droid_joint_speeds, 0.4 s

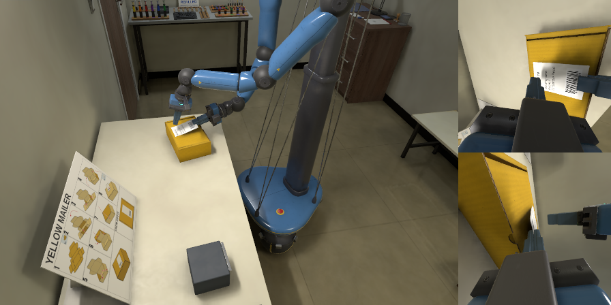R joints -34 -10 78 -99 -34 20, 510 -71 100, 97 0 -23, 23 0 97, 0. L joints -31 29 63 -5 -75 -74, 601 -72 132, 30 -8 -95, -92 26 -31, 0. Torso joints 803. Base. Camera 859 1070 929, -32 -69 -65, -91 41 2

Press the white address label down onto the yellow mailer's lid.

[0.05, -0.03, 0.01, -0.09, 0.08, 0.07, 1.00, 0.00, 0.00, -0.26, -0.01, 0.25, 0.02, 1.00, 0.000, 0.000, 0.000, 0.000]
